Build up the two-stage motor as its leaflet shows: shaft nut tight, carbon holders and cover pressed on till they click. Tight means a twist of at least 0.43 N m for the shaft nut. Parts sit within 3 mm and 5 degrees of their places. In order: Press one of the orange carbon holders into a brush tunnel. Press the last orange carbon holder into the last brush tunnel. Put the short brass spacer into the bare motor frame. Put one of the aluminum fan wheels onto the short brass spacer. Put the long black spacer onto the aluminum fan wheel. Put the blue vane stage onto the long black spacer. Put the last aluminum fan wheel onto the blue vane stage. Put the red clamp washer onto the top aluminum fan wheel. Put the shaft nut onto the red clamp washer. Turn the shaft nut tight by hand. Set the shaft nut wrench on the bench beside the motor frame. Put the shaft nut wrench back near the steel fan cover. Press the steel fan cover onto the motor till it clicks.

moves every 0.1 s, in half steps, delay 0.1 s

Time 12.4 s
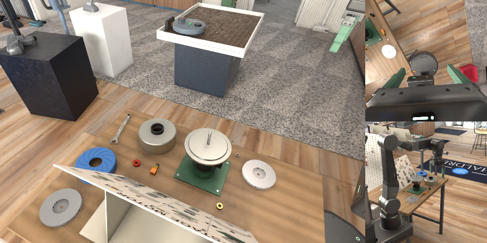C544 R623563408500600500566500575110e676486335

hold
B500499502
B502496506
B504493511
B505489517
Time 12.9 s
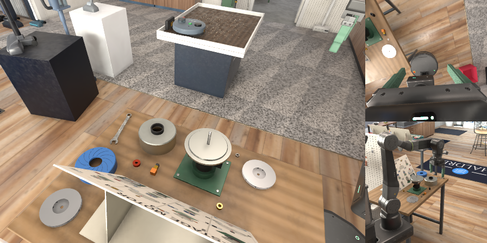C544 R622563408500600500565500576110e676486335

B507485524
R502500500 B509481530
B511478535
B512475540
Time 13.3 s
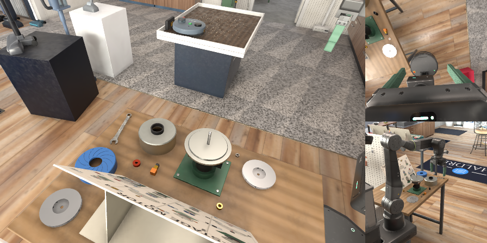C544 R617563410500600500559500580110e677486341

B514472545
B515469550
B517466555
B519463560
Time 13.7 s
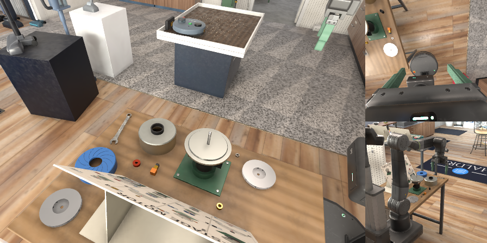C544 R609563412500600500547500588110e677486351

B521460564
B522458568
B523457571
B524455574
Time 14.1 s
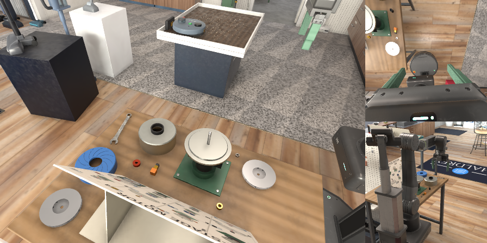C544 R596563414500600500529500596110e675486367

B525453577
B526451580
B527450582
B528449584
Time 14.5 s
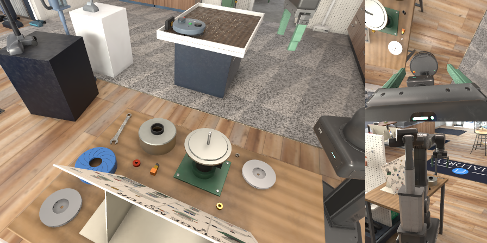C544 R581563412500600500506500600110e669486384

B528449585
B528448585
B528448585
B529448586
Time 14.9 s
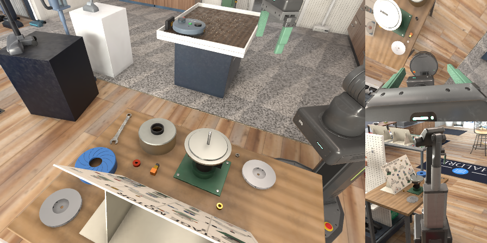C544 R568563406500600500484500599110e658486401

B529448586
B528448585
B527449583
B527450582
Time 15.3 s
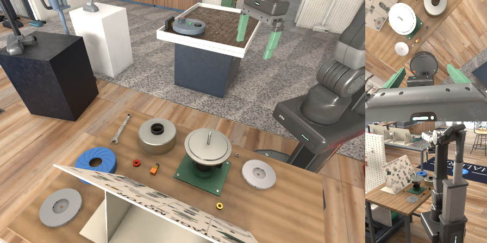C544 R553563396500600500456500590110e643486415

B526451580
B525453578
B524455575
B523456571
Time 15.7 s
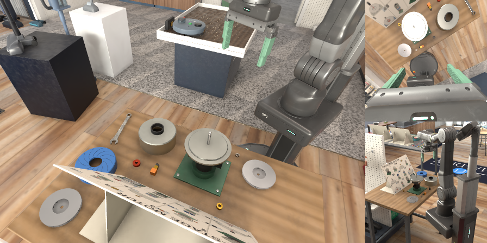C544 R543563384500600500436500577110e626486424

B522458568
B521460564
B519463560
B517466556
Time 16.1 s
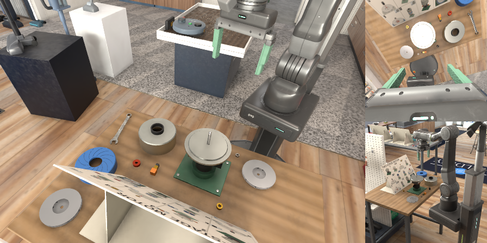C544 R537563372500600500422500562110e610486428

B516469551
B514472546
B512474541
B511478536
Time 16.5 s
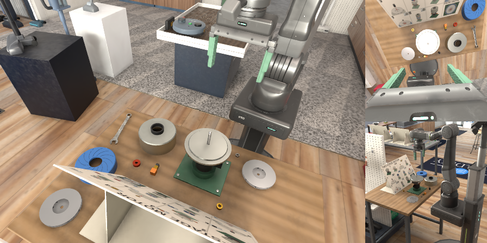C544 R535563363500600500413500550110e598486429

B509481530
B507485524
B505488518
B504492512
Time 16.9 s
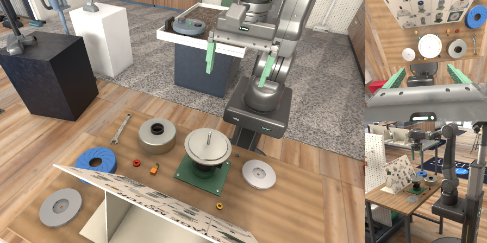C544 R534563357500600500409500542110e590486429

B502496507
hold
hold
hold
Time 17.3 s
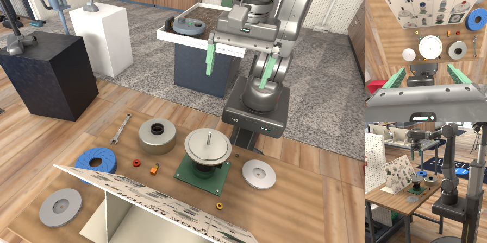C544 R534563356500600500409500541110e588486429

hold
R507522515
R513548531500500500460
R521574552500500500460
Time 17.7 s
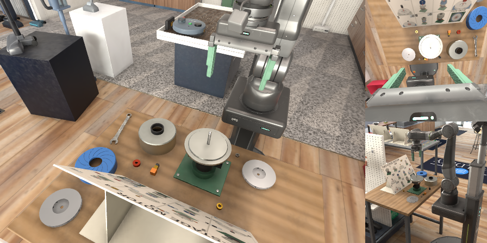C544 R535566358500600500409500541110e589486429

R526592565498494502460
R525600571493466507500
R523600571489436513460
R521600570484422515460
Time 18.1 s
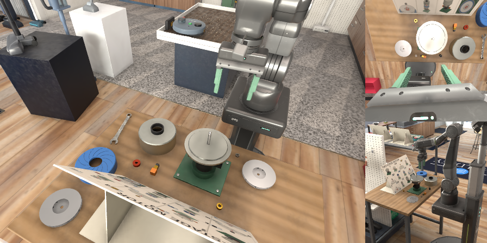C544 R539583370498600498405499531078e592486437

R521598568481420512500
R518592556481426510500
R514584544481434506500
R507580531483440504500
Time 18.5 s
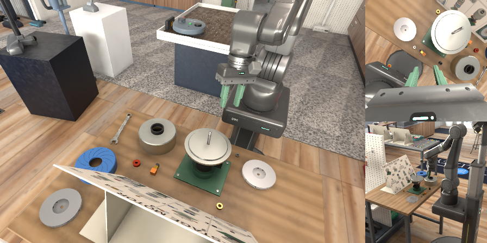C544 R544607385495598480405489470038e596486443

R499580512486444503500
R494578495486446501500
R493576489486448499500
R490570483486452497500
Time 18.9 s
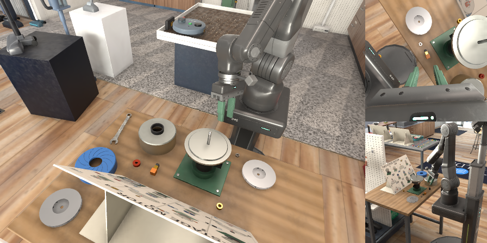C544 R544624387505595468425483436038e584486428

R490558479488458497500
R494538483492472497500
R499520492496484500500
R500506498498492500500
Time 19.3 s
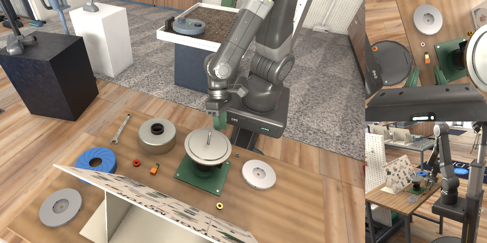C544 R542635383516592464443480421038e563492413

hold
hold
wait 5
R502498500
hold
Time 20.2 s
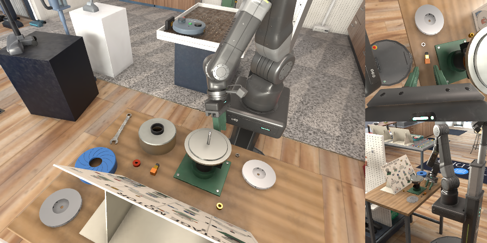C544 R542636383517592464445479419038e561493412

R502500500
hold
hold
R503514494500502500500
R503536486
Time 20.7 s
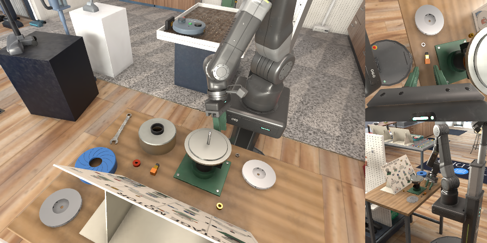C544 R542636383517592464445479419038e561493412

R504548480500502500500
R504546480
R505536486
R505526490
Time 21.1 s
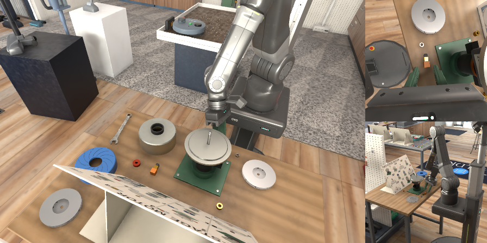C544 R542645380517592464444479420038e552499403

R505516494
R502508496500500500462
R502504498
hold
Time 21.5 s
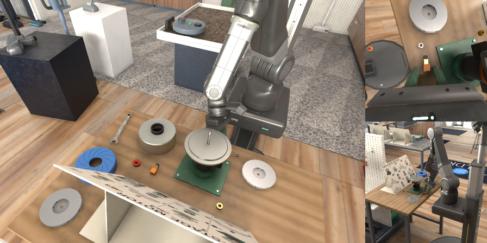C544 R543649378517592464444479420038e548502399

hold
hold
hold
R500490504
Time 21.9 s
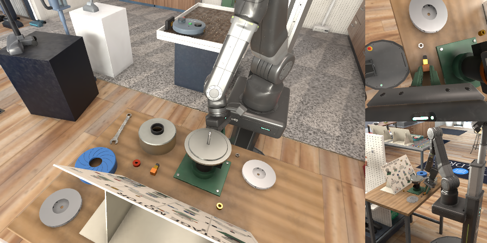C544 R543649378517592464444479420017e548502399

R497478510
R497468514
R497462514500504500500
R499454510502526498500
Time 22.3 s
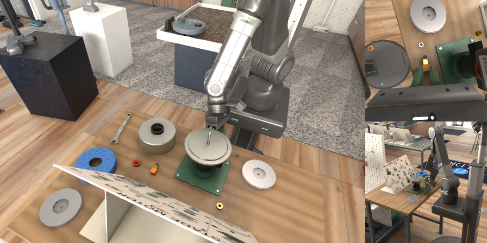C544 R542645380517592464443479420017e551499403

R506450505504550498500
R517452496502560498500
R523454490502562496500
R523460488502558496500
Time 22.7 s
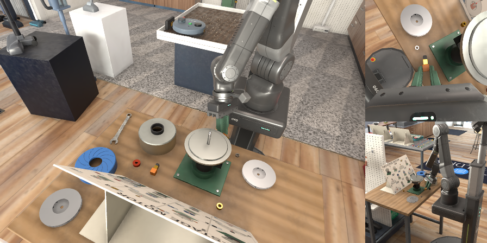C544 R543635381506592462422481441017e567491412

R521470490500546498500
R519478492500538498500
R515480491500536496500
R515480489500534496500
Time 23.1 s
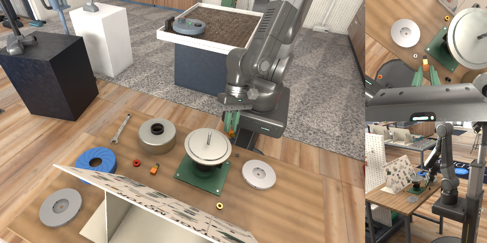C544 R548628379495593463406483472017e581488420

R517480492500534498500
R517480490500534498500
R515482489498532498500
R515484489498530498500
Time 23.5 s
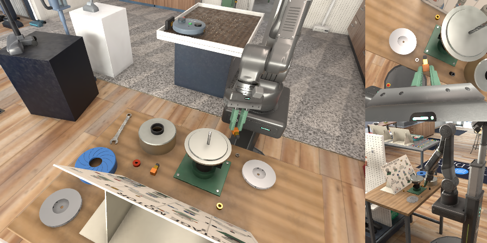C544 R552624376488593466401485496017e588486426

R517484490498532498500
R517482488498532498500
R520480482498540496500
R523480474498552496500
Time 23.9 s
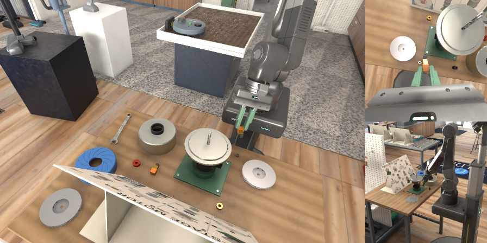C544 R555620374481593469403487518017e590486430

R524480466498562496500
R519492456497572494500
R510506445495580493500
R494522441494582495500
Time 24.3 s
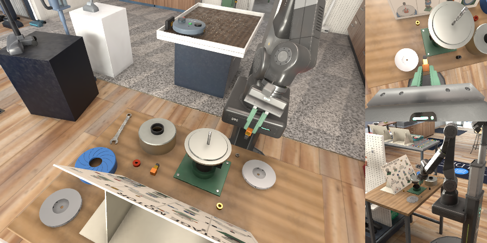C544 R560617367472594478420490559017e591486428

R482534444494584497500
R475542449494584497500
R472544455494584497500
R472544457494582499500
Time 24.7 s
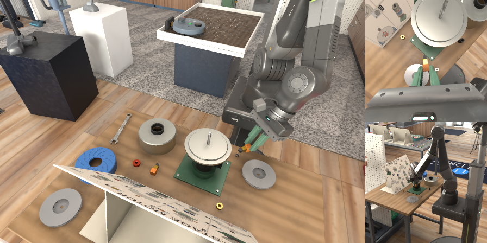C544 R557623355466594494469495595017e591491404

R474544459494580501500
R479536466494568501500
R485526474496552502500
R489516485496532502500
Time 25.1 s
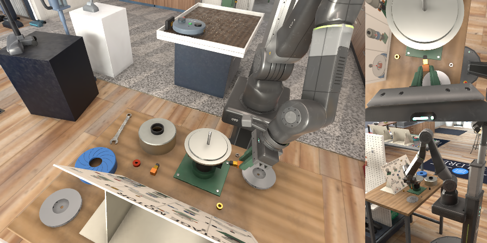C544 R552633346467594510526499596017e588499384

R495508493498516500500
R498502500498506500500
R500498500500502500500
hold
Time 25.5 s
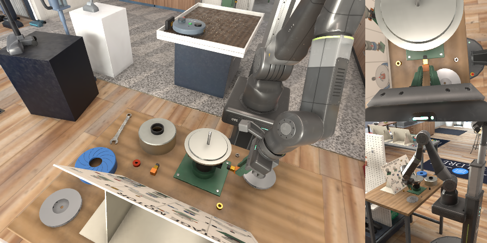C544 R550635344469594514542500591017e587502379

hold
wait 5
R500498504
hold
hold
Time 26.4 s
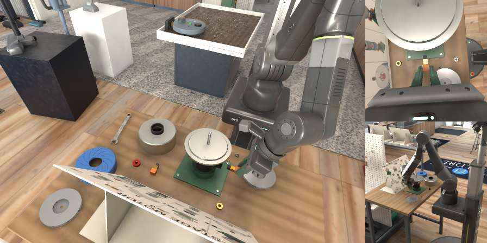C544 R550635343469594515542500591017e587502379

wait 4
R487498505498500504500
R477496510497500506500
R475496511498500504500
R479498512
